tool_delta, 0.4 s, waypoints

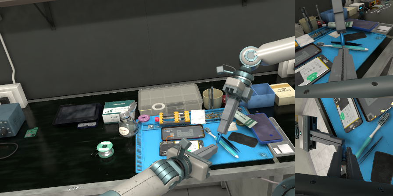R 181 610 759, -46 72 -52, 49 70 52, 10. L 140 652 716, 64 32 69, 73 0 -68, 1. Camera 690, -6 51 86, 99 12 0

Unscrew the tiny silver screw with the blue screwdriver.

R500500499500500500490 L480500490500500500499
